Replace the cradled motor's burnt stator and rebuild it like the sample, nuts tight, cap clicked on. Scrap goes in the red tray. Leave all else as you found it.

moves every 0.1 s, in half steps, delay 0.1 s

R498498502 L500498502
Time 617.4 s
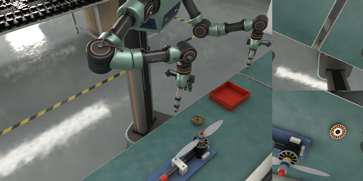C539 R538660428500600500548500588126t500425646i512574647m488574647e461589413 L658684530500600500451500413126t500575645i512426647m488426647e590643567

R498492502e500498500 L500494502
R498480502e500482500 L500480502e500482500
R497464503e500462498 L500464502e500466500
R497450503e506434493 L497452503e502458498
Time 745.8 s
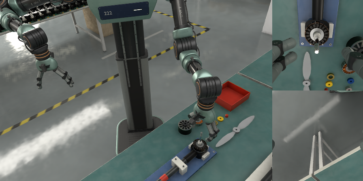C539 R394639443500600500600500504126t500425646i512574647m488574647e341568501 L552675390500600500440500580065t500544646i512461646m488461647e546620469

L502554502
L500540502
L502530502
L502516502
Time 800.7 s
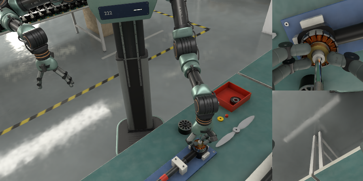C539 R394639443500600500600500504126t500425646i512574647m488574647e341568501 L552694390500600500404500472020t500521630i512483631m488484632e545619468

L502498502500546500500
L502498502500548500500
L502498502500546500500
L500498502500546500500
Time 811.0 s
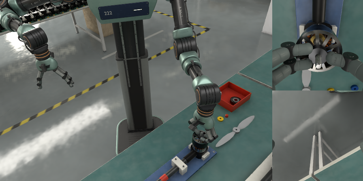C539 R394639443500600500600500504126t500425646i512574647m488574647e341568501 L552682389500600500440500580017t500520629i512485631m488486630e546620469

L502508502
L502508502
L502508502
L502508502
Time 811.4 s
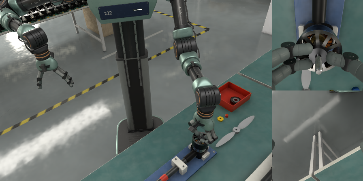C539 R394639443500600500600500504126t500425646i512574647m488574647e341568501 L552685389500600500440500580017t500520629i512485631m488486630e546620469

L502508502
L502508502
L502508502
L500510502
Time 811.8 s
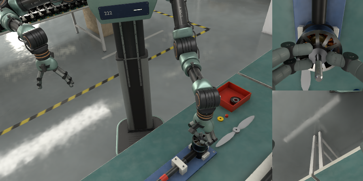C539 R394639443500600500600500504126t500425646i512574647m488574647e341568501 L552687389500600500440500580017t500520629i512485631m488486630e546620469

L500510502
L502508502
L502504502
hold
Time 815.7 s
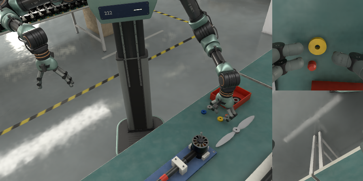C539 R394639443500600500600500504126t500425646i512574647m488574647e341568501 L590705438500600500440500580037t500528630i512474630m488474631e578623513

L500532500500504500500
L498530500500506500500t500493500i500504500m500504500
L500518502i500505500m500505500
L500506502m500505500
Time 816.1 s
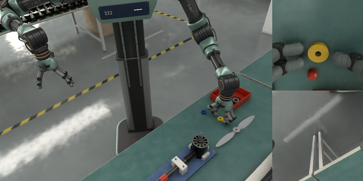C539 R394639443500600500600500504126t500425646i512574647m488574647e341568501 L591711438500600500442500582035t500527630i512474630m488474631e575624510

L502500502500498500500i500505500m500505500
Li500505500m500505500
L500498502500498500500t500499500i500505500m500505500
L500498502500498500500t500503500i500499500m500502500
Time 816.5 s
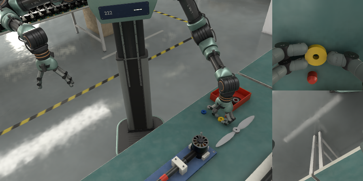C539 R394639443500600500600500504126t500425646i512574647m488574647e341568501 L591712438500600500442500581024t500521630i512480631m488480631e575624510

L500498502500498500500t500500498i500500499m500501499
L502500502500498500500t500497498i500502499m500501499
Li500503499m500502498
Lt500498499m500502499
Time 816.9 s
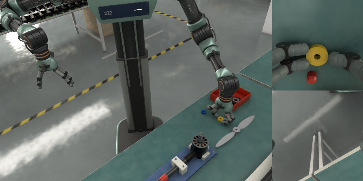C539 R394639443500600500600500504126t500425646i512574647m488574647e341568501 L591712438500600501441500580023t500521629i512481630m488482631e575624510

L500498502t500498499m500503499
hold
L500496502t500497499i500503499
L500484500
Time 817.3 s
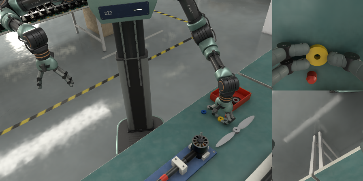C539 R394639443500600500600500504126t500425646i512574647m488574647e341568501 L591712438500600500441500580022t500521629i512482630m488482630e575624510

L498468498
L485446484
L472428467
L458422448
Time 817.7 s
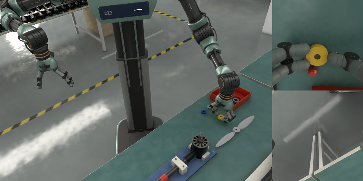C539 R394639443500600500600500504126t500425646i512574647m488574647e341568501 L589706437500600500441500580022t500521629i512482630m488482630e576624511

L450426438
L445432431
L442436428
L440440428
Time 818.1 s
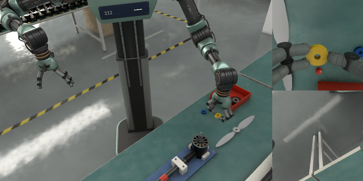C539 R394639443500600500600500504126t500425646i512574647m488574647e341568501 L578689422500600500441500580022t500521629i512482630m488482630e569626499

L440444428
L439444423
L439448423
L439454423
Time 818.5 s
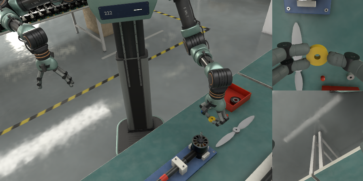C539 R394639443500600500600500504126t500425646i512574647m488574647e341568501 L567679408500600500441500580022t500521629i512482630m488482630e560626487

L440464428
L450478438498500500500
L464494458
L482508478
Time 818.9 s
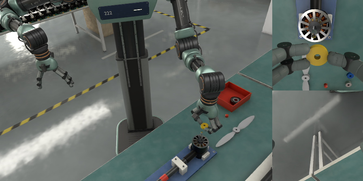C539 R394639443500600500600500504126t500425646i512574647m488574647e341568501 L553671392500600500441500580022t500521629i512482630m488482630e547621470

L495514495
L502510502
hold
L502500502
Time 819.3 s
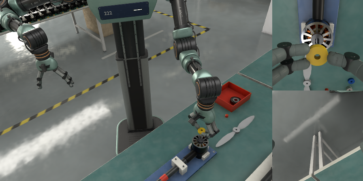C539 R394639443500600500600500504126t500425646i512574647m488574647e341568501 L551674390500600500441500580022t500521629i512482630m488482630e546620469

hold
hold
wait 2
L503500503
L503502503
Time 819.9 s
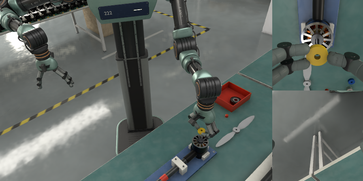C539 R394639443500600500600500504126t500425646i512574647m488574647e341568501 L552674390500600500441500580022t500521629i512482630m488482630e546620469

L502506502
L502510502
L502510502
L502510502
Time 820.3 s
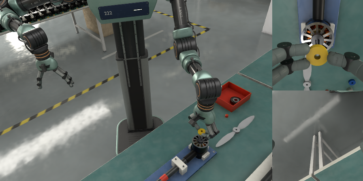C539 R394639443500600500600500504126t500425646i512574647m488574647e341568501 L552676390500600500441500580022t500521629i512482630m488482630e546620469

L502510502
L502510502
L502510502
L502508502
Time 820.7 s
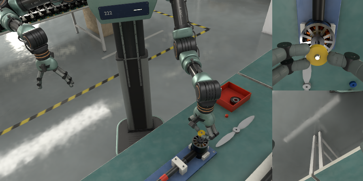C539 R394639443500600500600500504126t500425646i512574647m488574647e341568501 L552678390500600500441500580022t500521629i512482630m488482630e546620469

L502508500
L502510502
L502510502
L502510502
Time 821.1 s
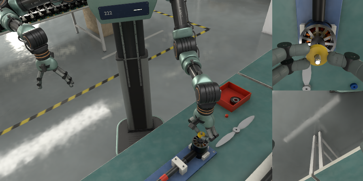C539 R394639443500600500600500504126t500425646i512574647m488574647e341568501 L552680390500600500441500580022t500521629i512482630m488482630e546620469

L502510502
L502510502
L502510502
L502508502
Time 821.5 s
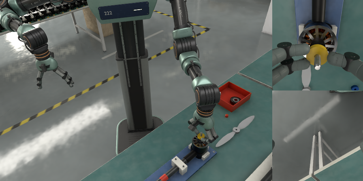C539 R394639443500600500600500504126t500425646i512574647m488574647e341568501 L552683390500600500441500580022t500521629i512482630m488483630e546620469

L502508502
L502510502
L502510502
L502510502
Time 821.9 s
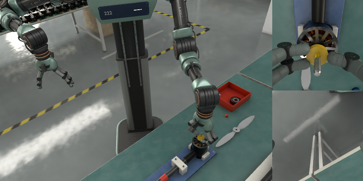C539 R394639443500600500600500504126t500425646i512574647m488574647e341568501 L552685390500600500441500580022t500521629i512482630m488483630e546620469

L502510502
L502508502
hold
hold
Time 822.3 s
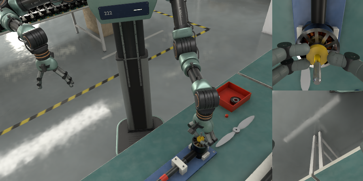C539 R394639443500600500600500504126t500425646i512574647m488574647e341568501 L552687390500600500441500580022t500521629i512482630m488483630e546620469

hold
Lt500499500i500502499m500501500
Lt500500499i500501500m500501500
L502498502500502500500t500502500i500498500m500498500
Lt500503500i500497500m500497500
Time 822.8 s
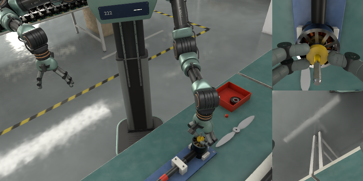C539 R394639443500600500600500504126t500425646i512574647m488574647e341568501 L552687390500600500441500581023t500522629i512482630m488482631e546620469

L502496502t500504500i500495500m500495500
L502492502t500499500i500500499m500500499
L502482502t500505500i500494500m500493500
L502470502500498500500i500494500
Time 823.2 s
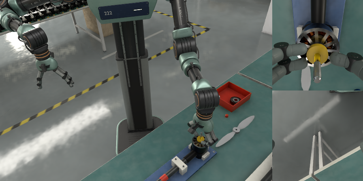C539 R394639443500600500600500504126t500425646i512574647m488574647e341568501 L552686390500600500441500581028t500524629i512479630m488479630e546620469

L500450500i500494501
L502434502
L509442506
L522462513m500499500
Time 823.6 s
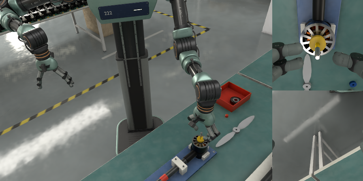C539 R394639443500600500600500504126t500425646i512574647m488574647e341568501 L552674390501600500441501580039t500529629i512473631m488473631e546621470

L544488526
L566506537
L582524546
L590532548
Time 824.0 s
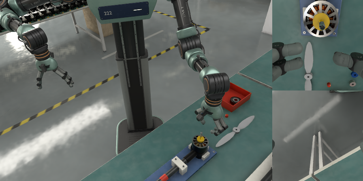C539 R394639443500600500600500504126t500425646i512574647m488574647e341568501 L562674395501600500441500580039t500529629i512473631m488473631e552622473

L590540550
L586542549
L586548549
L582550546
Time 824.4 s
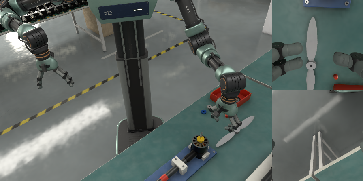C539 R394639443500600500600500504126t500425646i512574647m488574647e341568501 L583684406500600500441500581039t500529629i512473631m488473631e569622485

L578554545
L577558543
L567562539
L554562532
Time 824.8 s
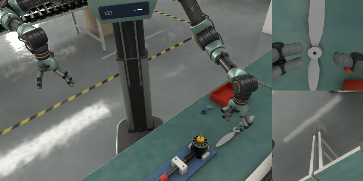C539 R394639443500600500600500504126t500425646i512574647m488574647e341568501 L597695414500600500441500580039t500529629i512473631m488473631e575620489

L534550522500498500500
L518534510
L505516503
L500504502
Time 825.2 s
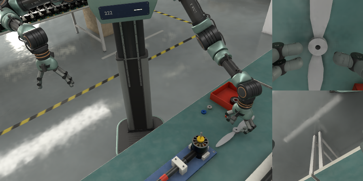C539 R394639443500600500600500504126t500425646i512574647m488574647e341568501 L604705418500600500440500580039t500529629i512473631m488473631e577619488

hold
hold
hold
hold
hold
